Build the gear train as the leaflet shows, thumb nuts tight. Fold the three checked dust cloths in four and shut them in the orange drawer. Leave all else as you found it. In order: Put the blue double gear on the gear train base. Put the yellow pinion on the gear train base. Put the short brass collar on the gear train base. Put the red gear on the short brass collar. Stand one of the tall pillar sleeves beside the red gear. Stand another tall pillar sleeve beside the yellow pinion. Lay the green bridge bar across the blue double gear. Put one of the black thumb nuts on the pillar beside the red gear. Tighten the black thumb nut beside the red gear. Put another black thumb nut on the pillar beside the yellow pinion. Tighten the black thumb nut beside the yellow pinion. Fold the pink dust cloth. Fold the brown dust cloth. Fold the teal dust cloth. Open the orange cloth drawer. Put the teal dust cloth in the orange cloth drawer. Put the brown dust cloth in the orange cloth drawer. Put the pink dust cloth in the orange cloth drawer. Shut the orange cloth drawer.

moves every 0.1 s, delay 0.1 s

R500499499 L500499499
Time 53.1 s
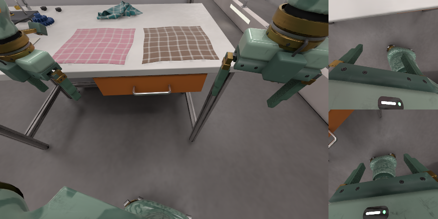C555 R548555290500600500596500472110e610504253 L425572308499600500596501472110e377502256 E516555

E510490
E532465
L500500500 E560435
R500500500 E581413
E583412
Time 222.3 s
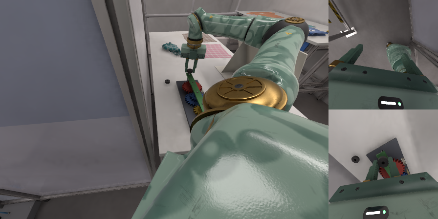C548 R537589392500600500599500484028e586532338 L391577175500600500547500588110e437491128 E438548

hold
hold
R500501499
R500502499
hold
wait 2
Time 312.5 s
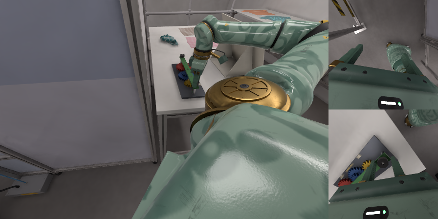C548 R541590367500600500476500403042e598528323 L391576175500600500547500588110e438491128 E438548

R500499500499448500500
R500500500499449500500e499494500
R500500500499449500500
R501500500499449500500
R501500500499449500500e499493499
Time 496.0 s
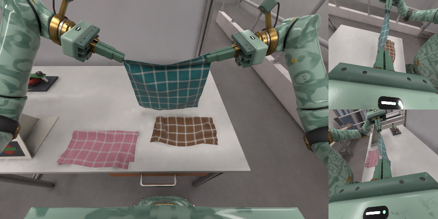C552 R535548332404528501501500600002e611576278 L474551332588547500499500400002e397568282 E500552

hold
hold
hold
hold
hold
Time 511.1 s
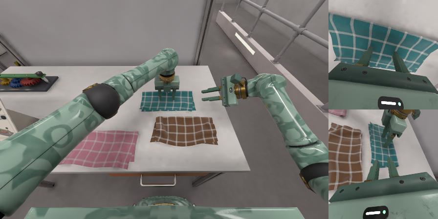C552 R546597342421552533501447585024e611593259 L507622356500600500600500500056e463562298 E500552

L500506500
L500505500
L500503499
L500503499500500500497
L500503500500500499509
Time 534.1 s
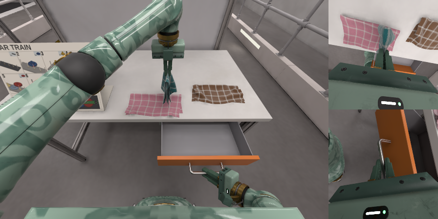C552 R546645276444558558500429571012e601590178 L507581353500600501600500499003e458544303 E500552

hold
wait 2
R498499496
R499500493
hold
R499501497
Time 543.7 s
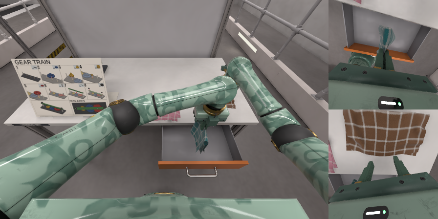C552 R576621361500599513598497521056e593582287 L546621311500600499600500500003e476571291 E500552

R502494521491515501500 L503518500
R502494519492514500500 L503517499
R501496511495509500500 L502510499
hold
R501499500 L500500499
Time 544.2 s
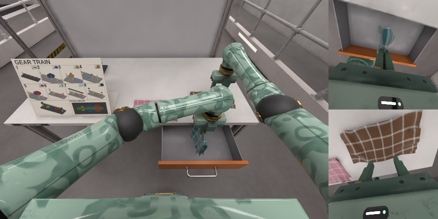C552 R577619370500600498600500499056e583569298 L547628310500600499600500499003e478574289 E500552

hold
hold
hold
hold
hold
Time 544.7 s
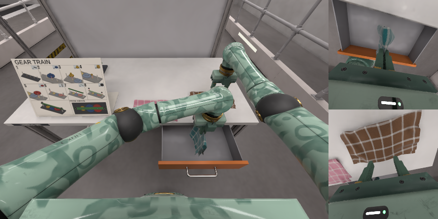C552 R577619370500600499600500500056e583569298 L547628310500600500600500499003e478574289 E500552

hold
hold
R499499500 L499499500
hold
hold
hold
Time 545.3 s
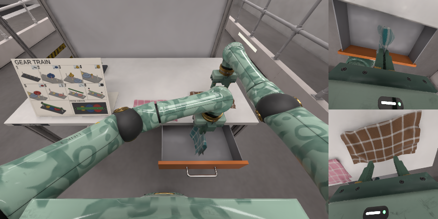C552 R576619370500600499600500500056e583569298 L547628311500600500600500499003e478574289 E500552

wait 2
L502509499
L504519500
L506524500
L505523500501499500500e508501495
L497518501e498501501
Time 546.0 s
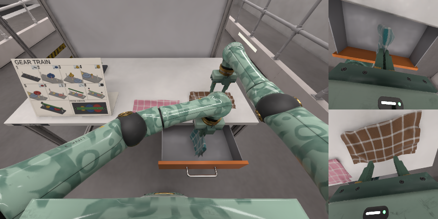C552 R576619370500600499600500500056e582569298 L549637311500600500600500500003e481576286 E500552

L488512501
L484510500
L484510500
L484510500
L484510500
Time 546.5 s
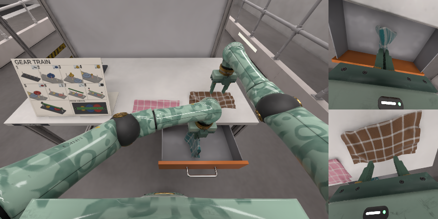C552 R576619370500600499600500500056e583569298 L541643311500600500600500500003e473580288 E500552

L484511500
L485511500
L485511500
L485511499
L484512500
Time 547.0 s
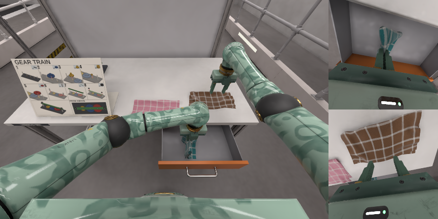C552 R576619370500600499600500500056e583569298 L533649311500600500600500500003e465584289 E500552

L484512500
L485512500
L485513499
L484514500
L484514500
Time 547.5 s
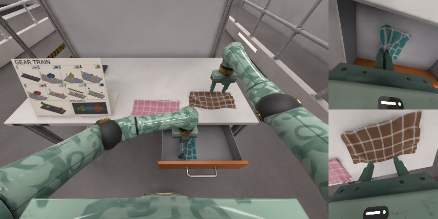C552 R576619370500600499600500500056e583569298 L525656311500600500600500500003e458588288 E500552

L484514500
L484514500
L486514500
L486514500
L487513500
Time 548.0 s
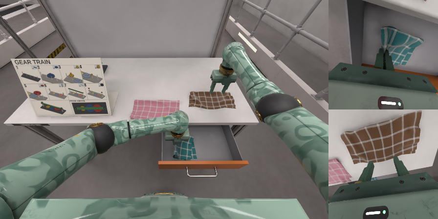C552 R576619370500600499600500500056e583569298 L518664311500600500600500500003e452591286 E500552

L487512500
L488513500
L488512499
L492508500
hold
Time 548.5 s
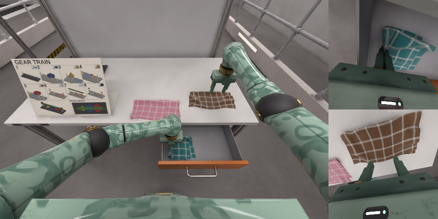C552 R576619370500600499600500500056e583569298 L512670311500600500600500500003e448593284 E500552

hold
L500499499
hold
hold
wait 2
L508491500500500497500
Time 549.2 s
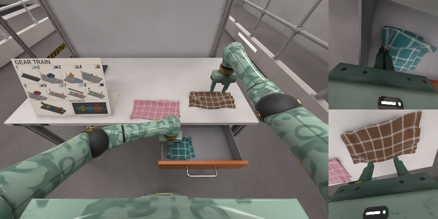C552 R576619370500600499600500500056e583569298 L511670311500600500600500500003e448593284 E500552

L517482500500500493500
L521477499500500490500
L520477499500500490500
L520478500500500491500
L521478500500500491500e499495505
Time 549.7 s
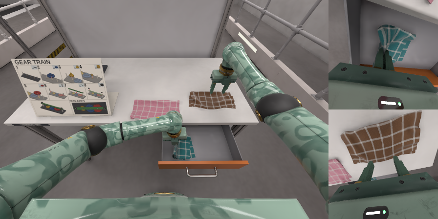C552 R576619370500600499600500500056e583569298 L521660311515599500599485500003e447592286 E500552

L522478499500500491500
L522478499500500491500
L524477500500500491500
L524477500500500492500
L524478499500500492500
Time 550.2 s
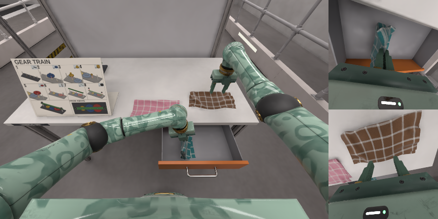C552 R576619370500600499600500500056e583569298 L533648311530595500595470500003e449590288 E500552

L524478499500500492500
L527481499500500492500
L531483499500500492500
L533485499500500493500
L529486499500500493500
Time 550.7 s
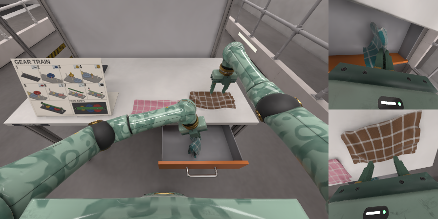C552 R576619370500600499600500500056e583569298 L548639311543590500590457500003e456588288 E500552

L514494500500500493500
L497503500501500493500
L488508500501499493500
L487509500500499494500
L488509500500500494500
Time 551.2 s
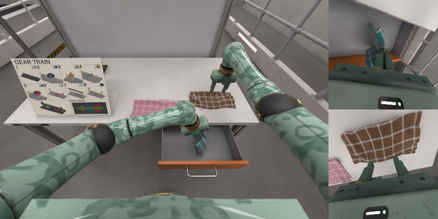C552 R576619370500600499600500500056e583569298 L549639311553585500585447500003e452592285 E500552

L488508500500500494500
L488509500500500494500
L487509500500500494500
L486510500500500495500
L485511500500500497500
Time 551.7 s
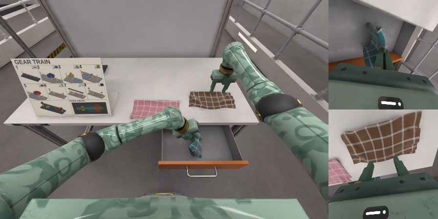C552 R576619370500600499600500500056e583569298 L542644311562579500579438500003e443597281 E500552

L485512500500500498500
L484513500
L484512499500500499500
L484512500500500499500
L485510500500500500500
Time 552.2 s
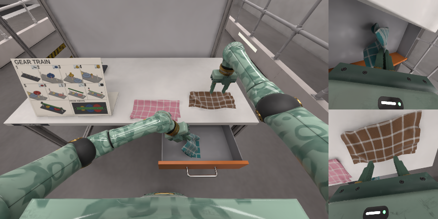C552 R576619370500600499600500500056e583569298 L534651311564577500577436500003e436600277 E500552

L486509500500500502500
L486507500500500503500
L486508499500500503500
L486508499500500503500
L486508500500500503500
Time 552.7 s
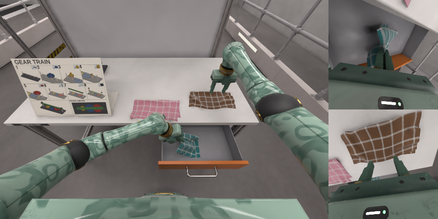C552 R576619370500600499600500500056e583569298 L527655311560580500580440500003e431600276 E500552

L487507500500500504500
L487507499500500504500
L487506500500500504500
L488506500500500503500
L492503500500500502500
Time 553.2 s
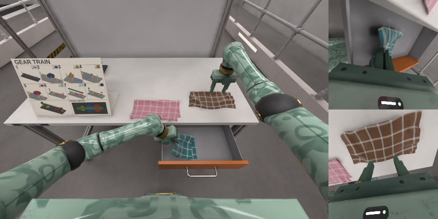C552 R576619370500600499600500500056e583569298 L520659311555584500584445500003e428599276 E500552

L497501499
hold
hold
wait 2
L508491499500500505500
L516483498500500510500
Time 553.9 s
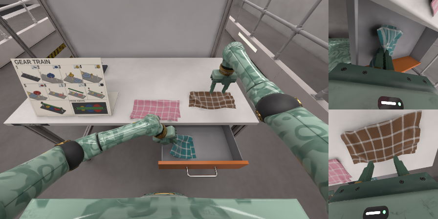C552 R576619370500600499600500500056e583569298 L520659311552585500585448500003e429599277 E500552

L520478498500501512500
L519478498500501512500
L518478498500501512500
L519478497500500512500
L521478498500500513500
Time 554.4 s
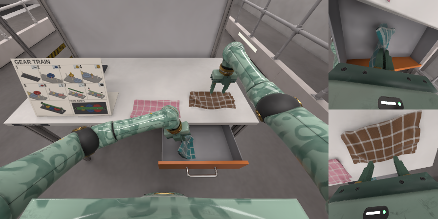C552 R576619370500600499600500500056e583569298 L530647310533594500594467500003e444591286 E500552

L523477498500500514500
L524477498500501514500
L524478499500501514500
L524478499500500514500
L522479498500500514500
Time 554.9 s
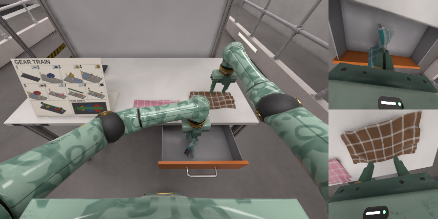C552 R576619370500600499600500500056e583569298 L542636310508600500600492500003e468578291 E500552

L514486498500500509500
L505494499
hold
hold
hold
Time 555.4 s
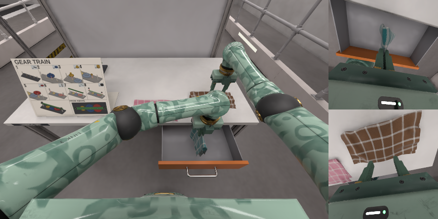C552 R576619370500600499600500500056e583569298 L546632310500600500600500500003e477573290 E500552

hold
L500500500501518500500
L500500500501535499500
L500499499500542499500
L500499499500543500500
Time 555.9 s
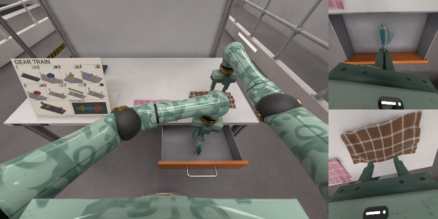C552 R576619370500600499600500500056e583569298 L546633310501600500592499461003e476574290 E500552

L500500499500543500500
L500500499500543500500
L500499500500543500500
L500499500500543499500
L500500499500542499500
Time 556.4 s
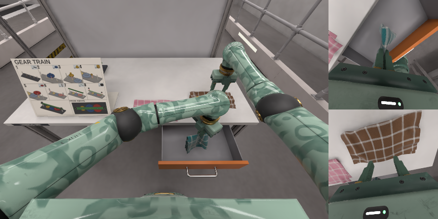C552 R576619370500600499600500500056e583569298 L546632310500600499538499407003e477575289 E500552

L499500499501543499500
L500499499501543500500
L500499500501543500500
L500499500500543500500
L499500500500543499500
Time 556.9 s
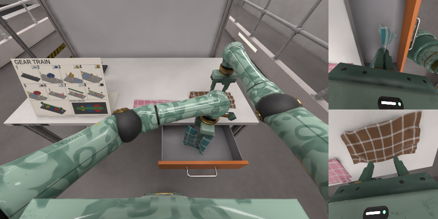C552 R576619370500600499600500500056e583569298 L546632310500600499462499408003e477575289 E500552

L500500499500543499500
L500500500501543499500
L500499500501543500500
L500499499500543500500
L500499499500542499500
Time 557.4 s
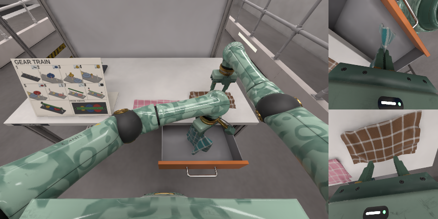C552 R576619370500600499600500500056e583569298 L546632310500600499408499461003e477575289 E500552

L500500499500540499500
L499500500500526500500
hold
hold
hold
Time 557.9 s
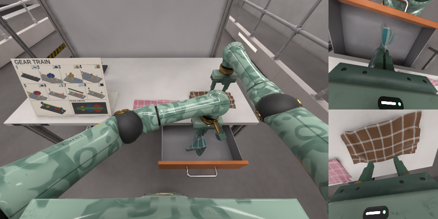C552 R576619370500600499600500500056e583569298 L546633310499600499400499499003e477576288 E500552

hold
L505502498501500493500
L510504497501500486500
L511505497501500484500e479515501
L511505497500499484500e480514499
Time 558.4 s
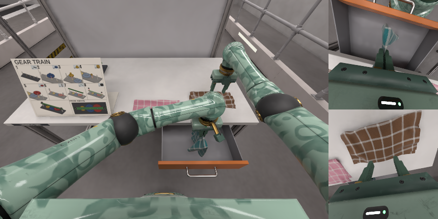C552 R576619370500600499600500500056e583569298 L549634309514599500401514499003e472580289 E500552

L511505497500499483500
L510505497501500484500
L502506498501500488500
L493507499500500491500
L488509499500500493500
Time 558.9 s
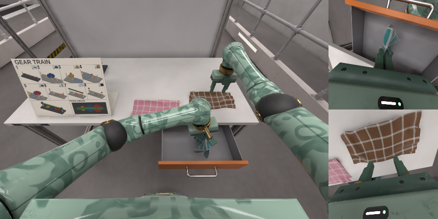C552 R576619370500600499600500500056e583569298 L551638308537593500407537499003e462588287 E500552

L488509499500500494500
L488509500500500494500
L488509500500500494500
L488508500500500494500
L487509500500500494500
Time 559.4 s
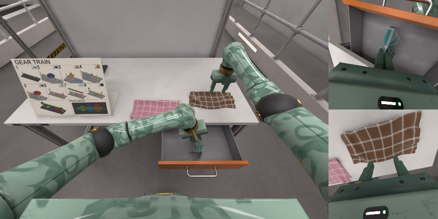C552 R576619370500600499600500500056e583569298 L545642308547588500412547499003e451594283 E500552

L486510500500500495500
L485512499500500495500
L484512500500500496500
L484512500500500496500
L484512500500500496500
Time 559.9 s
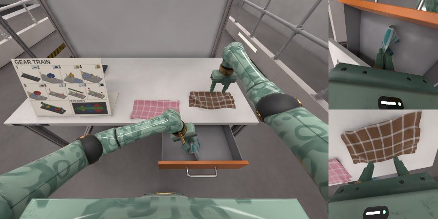C552 R576619370500600499600500500056e583569298 L537648308555584500416555499003e441598279 E500552

L484512500500500496500
L485510500
L486509499
L486508500500500501500
L486507500
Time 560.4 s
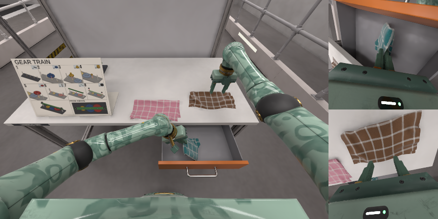C552 R576619370500600499600500500056e583569298 L530654308557582500418557499003e434600276 E500552

L486507499500500501500
L486508499
L485508500500500502500
L485508500500500503500
L485508500500500504500
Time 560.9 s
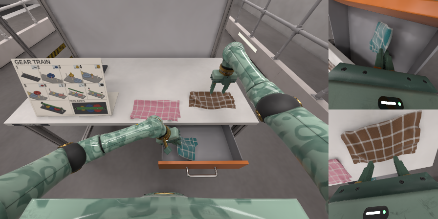C552 R576619370500600499600500500056e583569298 L522658308555584500416555499003e429601274 E500552

L486508500500500504500
L491504500
hold
hold
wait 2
L510490499500500502500
